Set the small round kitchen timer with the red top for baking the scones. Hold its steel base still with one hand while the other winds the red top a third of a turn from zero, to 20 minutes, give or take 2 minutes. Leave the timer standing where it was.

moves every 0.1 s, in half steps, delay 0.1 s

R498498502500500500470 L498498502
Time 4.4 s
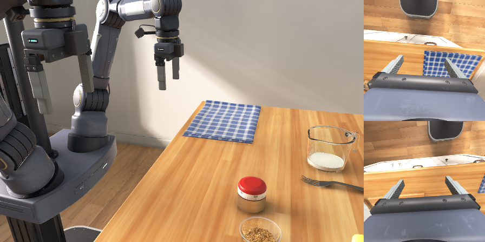C524 R447547384500600500532500595110e380519409 L489569482500600500532500595110e438518540

R508502503500492500500 L503502490496492500500
R524506505500480500500 L513510471488480499500
R541512507500466500500 L526518451480466500500
R557518509500452500500 L536524432473454503500
R565522510500446500500 L539526422469446505500
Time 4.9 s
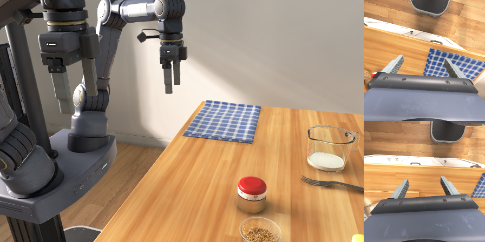C524 R455550385500600500510500600080e386520408 L494573472501599488510512599110e441519536

R569524512500442500500 L542528416465442508500
R567524512500444498500 L542526418465444510500
R565524510498444498500 L541524420466446512500
R565526510498444498500 L542524418466448516500
R567528510500442500500 L542526416463448520500
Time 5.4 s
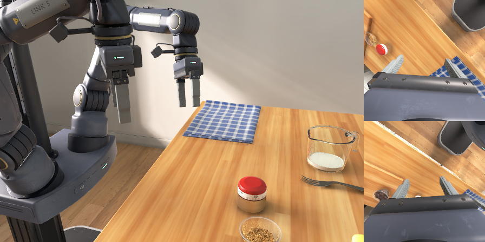C524 R473557388500600500459500591080e402525406 L506580450504592460460538583110e448523529

R565530510500442500500 L544526418463448524500
R563532511500444500500 L541524420463450526500
R561534511500444498500 L543524422463454528500
R561536509500444498500 L543524422464456530500
R559538509498444500500 L543526422464458534500
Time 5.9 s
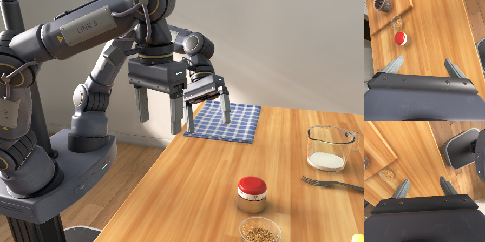C524 R491566390500600500419500559080e418533405 L518587429507576435421544543110e458530521

R559542509498442500500 L543526420461458538500
R555544508500442500500 L545528427461462538500
R551546508500444498500 L545528427463464540500
R547550509500446498500 L546528433465468540500
R540548507500450500500 L541526440465474538500
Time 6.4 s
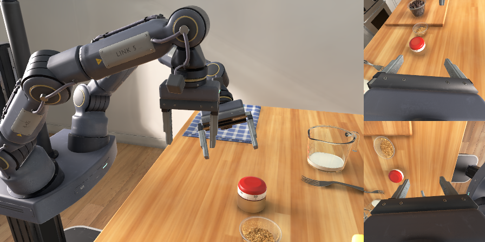C524 R505578392500600500401500512080e432543407 L530595409509554417402518501110e470545512

R530538505500460500500 L533522458472480531500
R517526506500472500500 L525518475481486522500
R507514505498484498500 L514510487488492513500
hold
R498500502 L498498502498500500500
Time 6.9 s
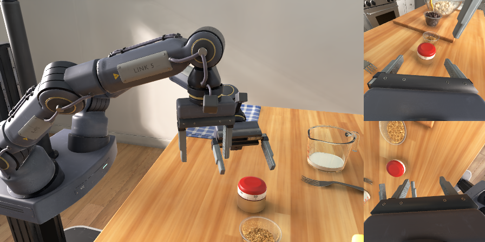C524 R510585393500600500401500489080e436547407 L537599403510543410401500489110e477555509

hold
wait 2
R496498502
R496496502 L496496502
R496496504
R496498504
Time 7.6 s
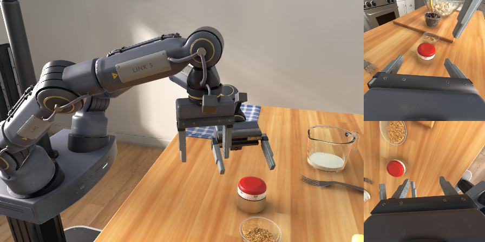C524 R510584393500600500401500489080e435547407 L536599403510542410401500489110e477554510

hold
hold
L496520485500500500490
L494542467500500500472
L496552449
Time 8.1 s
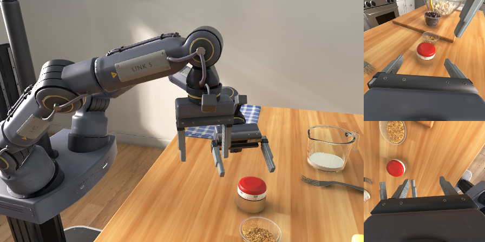C524 R510584393500600500401500489080e435547407 L536603399510543410401500489103e477557507

L498546443
L499532454
L500518466
L502506484
hold
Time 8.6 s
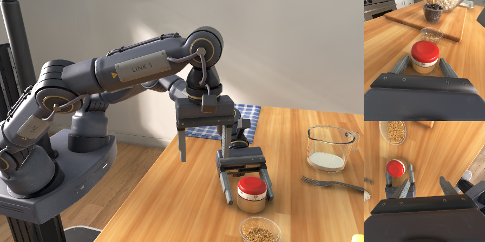C524 R510584393500600500401500489080e435547407 L536611388510543410401500489082e478568497

hold
L498498504498500500466
hold
hold
L498496502
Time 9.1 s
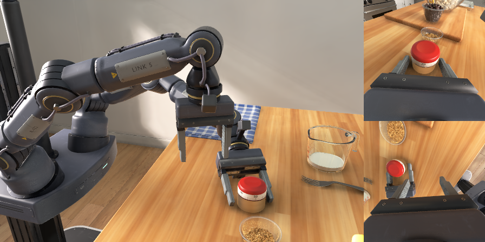C524 R510584393500600500401500489080e435547407 L536612389510542410401500489064e478568497

hold
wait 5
L500496504
hold
hold
hold
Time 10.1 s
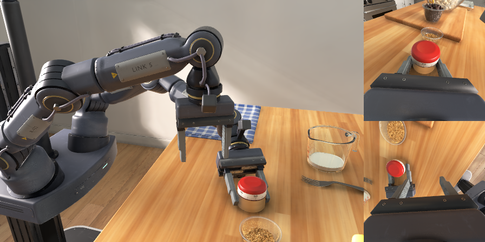C524 R510584393500600500401500489080e435547407 L536611389510542410401500489061e478568497

R498498502500500500497 L481490508
R498498502500500500497 L462486514
L441484521
R497500506 L430490528
R504512515 L422492529
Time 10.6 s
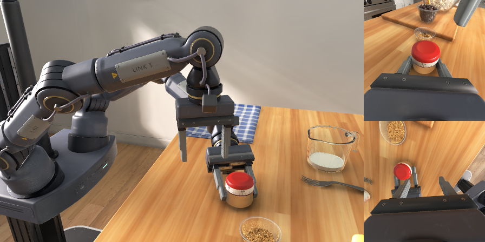C524 R510584393500600500401500489077e435547407 L526609392510542410401500489061e477557505

R511526523 L424496527
R513544526 L443498522
R510554521502500502500 L460498516
R503554512 L479498508
R499548506
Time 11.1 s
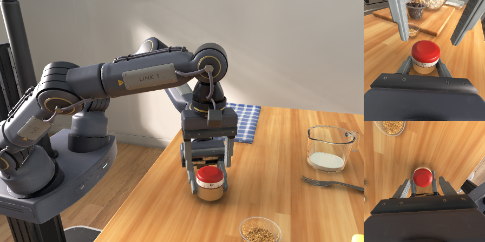C524 R513596398499600500401499489077e436548406 L513609397510542410401500489061e476551514

R498534504
R498522504
R498510502
hold
hold
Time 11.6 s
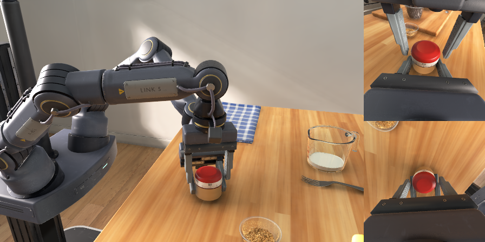C524 R513601398499600501401499489077e435548405 L513609397510542410401500489061e476551514

R498498502500500500471
hold
hold
hold
hold
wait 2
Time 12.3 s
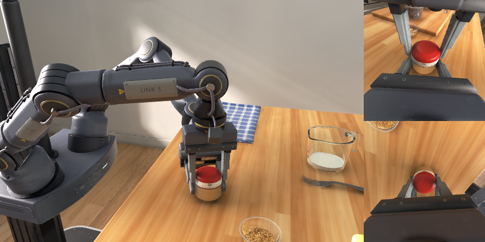C524 R513601398499600501401499489061e435548405 L513609397510542410401500489061e476551514

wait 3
L500498502
hold
hold
R498498502500512500500
R498498502500526500500
R498498502498544500500
R496498502498560500500
R496498502500574500500
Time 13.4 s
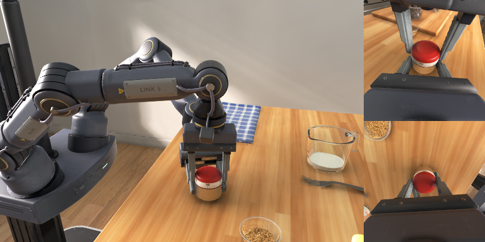C524 R513601398500600500402500518061e435547405 L513609396509542410401500490061e476552514

R496498502500580500500 L500498502
R496498502498582500500
R496498504498582502500
R498498504500584502500e506504505
R498498504500584502500
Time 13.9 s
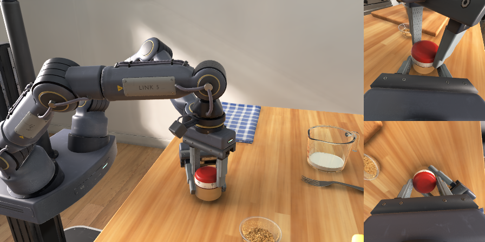C524 R513601398500600501439500579061e435546407 L513609397509542410401499490061e476552514

R496498502500582502500
R496498502500584502500
R496498504500582502500
R496498504498580502500
R496498504498570502500
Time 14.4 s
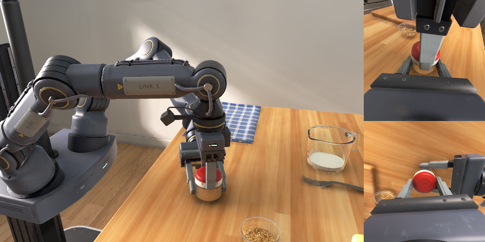C524 R513601398500600500507500600061e435544409 L513609397509542410401499490061e476551514

R498498502500558502500
R498498502500542502500
R496498502500530500500
R496498502500516500500
hold
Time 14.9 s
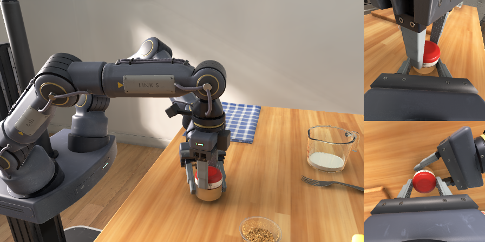C524 R513602398500600501541499591061e435544410 L513609397509542410401500490061e476551514

R498498502500502502500
hold
hold
R496498502500500500516
hold
hold
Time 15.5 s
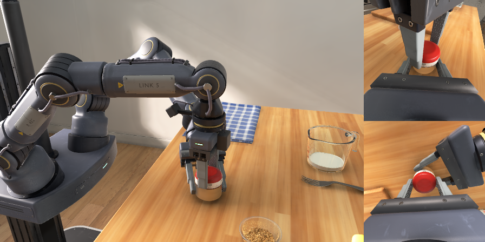C524 R513602398500600501541499591061e435544410 L513609397510542410401500489061e476551514

hold
hold
hold
R498494502
R498470502
R498444500 L500498500
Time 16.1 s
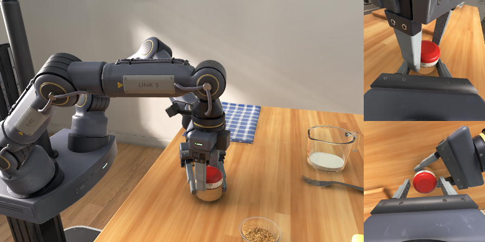C524 R512601398500600501541499591077e435544411 L513609397510542410401500489061e476551514

R492426485 L517498496
R484424468 L538498488
R471436458 L559498481
R462452461 L571500476
R465466470 L573502476
